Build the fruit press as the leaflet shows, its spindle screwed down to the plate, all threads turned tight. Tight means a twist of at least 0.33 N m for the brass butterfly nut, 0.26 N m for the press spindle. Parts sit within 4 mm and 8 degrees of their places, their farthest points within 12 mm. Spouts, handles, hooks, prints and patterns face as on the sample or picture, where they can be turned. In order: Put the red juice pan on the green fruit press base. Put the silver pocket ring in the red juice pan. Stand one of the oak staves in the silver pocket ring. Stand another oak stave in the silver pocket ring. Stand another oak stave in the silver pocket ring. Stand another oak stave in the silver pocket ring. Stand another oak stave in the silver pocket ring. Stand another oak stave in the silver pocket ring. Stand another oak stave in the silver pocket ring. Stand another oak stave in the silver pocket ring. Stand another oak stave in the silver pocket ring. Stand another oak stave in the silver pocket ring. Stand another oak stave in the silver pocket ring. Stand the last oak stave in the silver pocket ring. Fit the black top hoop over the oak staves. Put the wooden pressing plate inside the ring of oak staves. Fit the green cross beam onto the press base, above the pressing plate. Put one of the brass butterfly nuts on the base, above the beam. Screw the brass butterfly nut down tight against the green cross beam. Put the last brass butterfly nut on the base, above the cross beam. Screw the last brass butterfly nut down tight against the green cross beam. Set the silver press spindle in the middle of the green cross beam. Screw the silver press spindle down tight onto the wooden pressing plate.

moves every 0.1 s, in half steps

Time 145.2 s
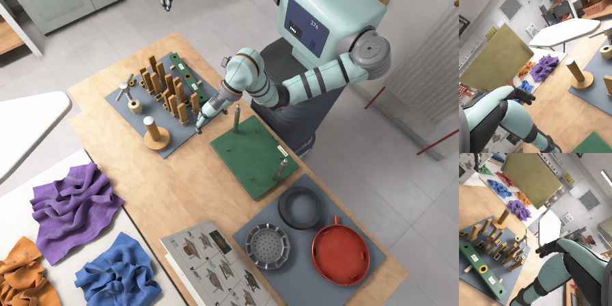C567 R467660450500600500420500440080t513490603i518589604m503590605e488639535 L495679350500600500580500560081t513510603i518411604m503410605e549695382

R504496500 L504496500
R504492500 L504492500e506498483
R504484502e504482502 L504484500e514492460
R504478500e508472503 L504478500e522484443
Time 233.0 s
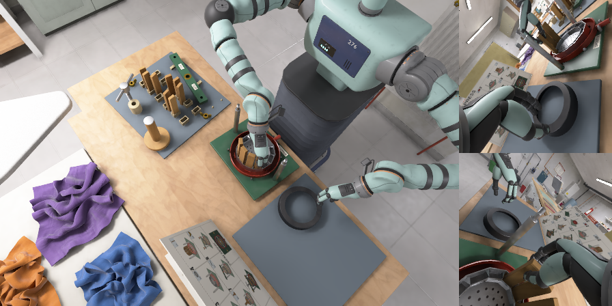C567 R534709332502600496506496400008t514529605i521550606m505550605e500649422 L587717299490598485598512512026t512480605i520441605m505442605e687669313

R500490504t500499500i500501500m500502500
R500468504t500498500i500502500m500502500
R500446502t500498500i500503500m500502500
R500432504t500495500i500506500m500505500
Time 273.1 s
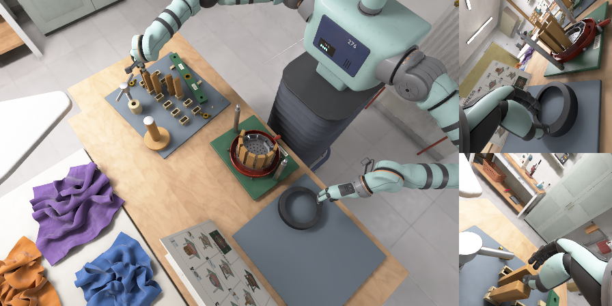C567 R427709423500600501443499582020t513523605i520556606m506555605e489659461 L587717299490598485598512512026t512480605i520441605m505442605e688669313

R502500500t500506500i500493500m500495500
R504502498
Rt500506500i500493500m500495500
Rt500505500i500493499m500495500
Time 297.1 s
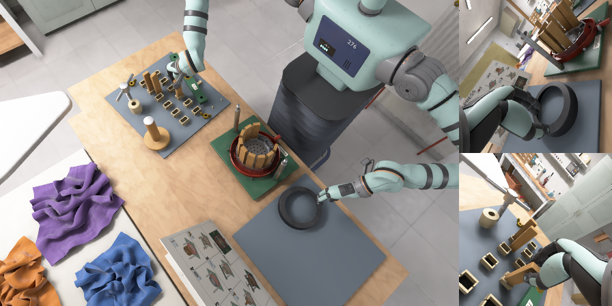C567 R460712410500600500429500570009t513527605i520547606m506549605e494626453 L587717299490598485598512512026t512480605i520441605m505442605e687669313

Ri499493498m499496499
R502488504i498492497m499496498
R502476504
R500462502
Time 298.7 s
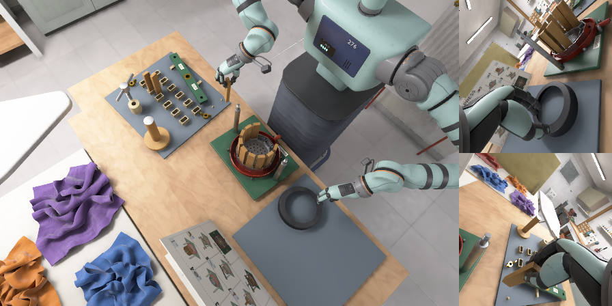C567 R510690391499600501404499473007t512528605i520547606m505549605e501610456 L587717299490598485598512512026t512480605i520441605m505442605e687669313

R600492458500442498500
R599494452500442496500
R594498445500442496500
R587504438500442498500t503512496i498492497
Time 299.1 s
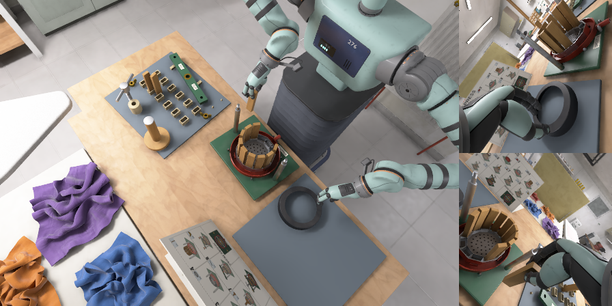C567 R528690381499600501421500439007t512528605i520547606m505549605e503610445 L587717299490598485598512512026t512480605i520441605m505442605e687669313

R579510431498442498500
R556520425498448496500
R530530430500454496500
R509538455498468498500
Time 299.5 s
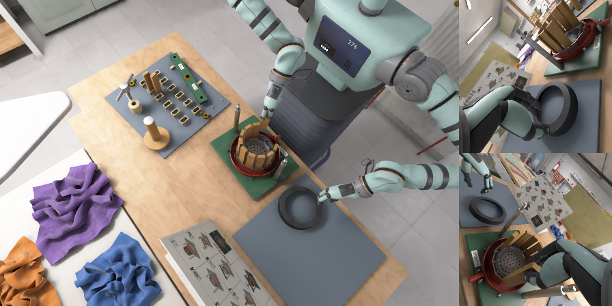C567 R541695364499600501453501412007t512528605i520547606m505549605e503619433 L587717299490598485598512512026t512480605i520441605m505442605e687669313

R500538480498484498500
R499524494498494498500
hold
hold
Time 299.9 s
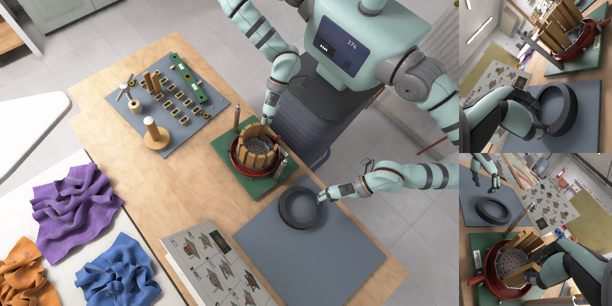C567 R540700362500600500457500410007t512528605i520547606m505549605e501625431 L587717299490598485598512512026t512480605i520441605m505442605e687669313

hold
hold
hold
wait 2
R497500494500502496500
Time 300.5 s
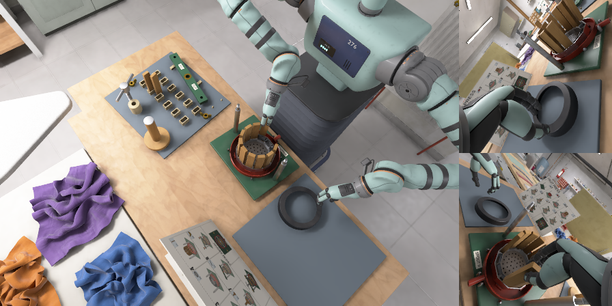C567 R540700362500600500457500410007t512528605i520547606m505549605e501625431 L587717299490598485598512512026t512480605i520441605m505442605e687669313

R494506487501506494500
R495514491
R498520498
R500524504
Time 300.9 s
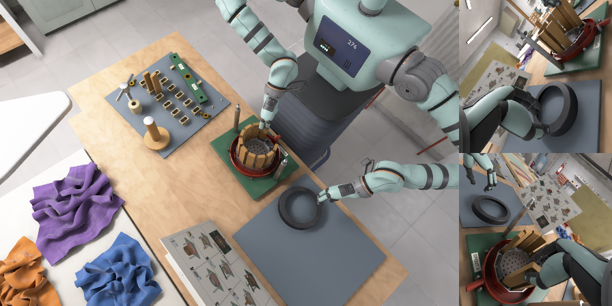C567 R540703360503600501454502411007t512528605i520547606m505549605e500628429 L587717299490598485598512512026t512480605i520441605m505442605e687669313

R500524504
R500522504
R500520504
R500512502
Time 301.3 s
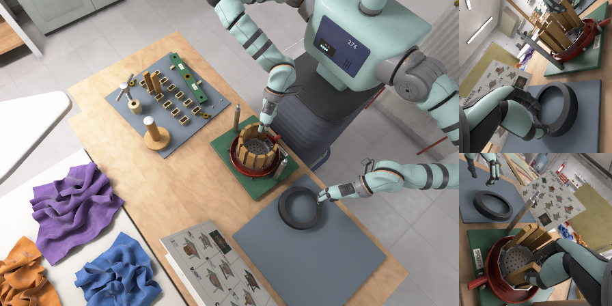C567 R540709360503600501454502411007t512528605i520547606m505549605e500633428 L587717299490598485598512512026t512480605i520441605m505442605e687669313

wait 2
R500498504t502509498i499493498m500498500
Rt501503499i500498499m500499500
R500496504t500499500i500501500m500501500
R500492504t500499500
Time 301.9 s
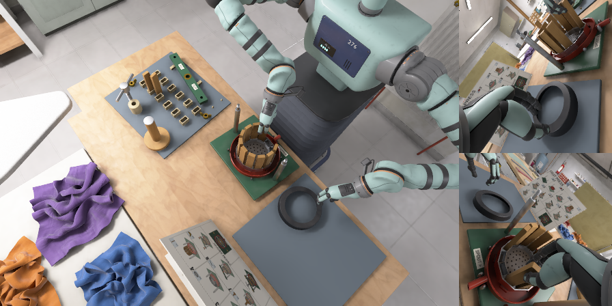C567 R540709360503600501454502411009t513527605i520548606m505550605e500633428 L587717299490598485598512512026t512480605i520441605m505442605e687669313

R500470502t500499500i499502500m500502500
R498446502t500498500i499502500m500503500
R493426505500504500500t500495500i500507500m500505500
R481418508500512500500i500507499
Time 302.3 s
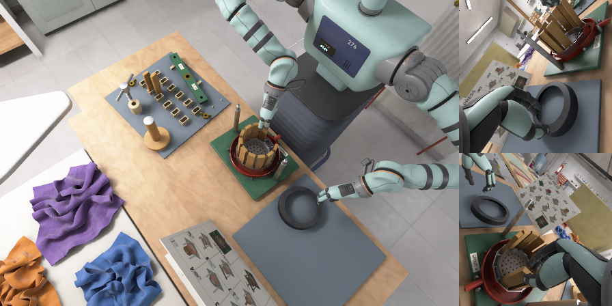C567 R539699360503600501453502412015t512525605i520551606m505553605e500625431 L587717299490598485598512512026t512480605i520441605m505442605e687669313

R454418517500526500500t500498499i500505499m500502500
R425424527500538500500
R405438535500544500500t500501500
R396452542500550502500
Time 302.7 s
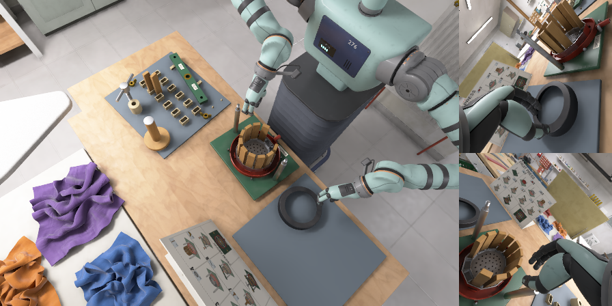C567 R524683365503600500432502426020t512523604i520556605m505555605e501615444 L587717299490598485598512512026t512480605i520441605m505442605e687669313

R395472550500552502500m500501500
R394490557500554502500
R392502561502554502500
R392508563502554502500
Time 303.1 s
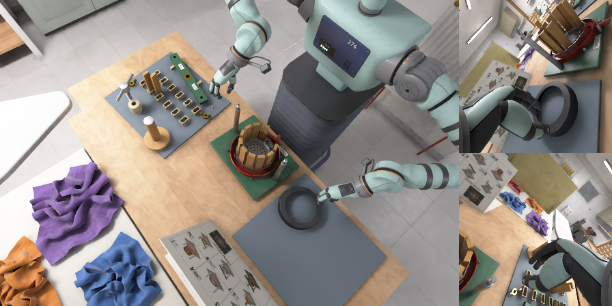C567 R501680377503600499409502458020t512523605i520556605m505556605e500613456 L587717299490598485598512512026t512480605i520441605m505442605e687669313

R392512563502554504500
R393512565502554504500
R395514564502554502500e496506519
R395514564500554502500
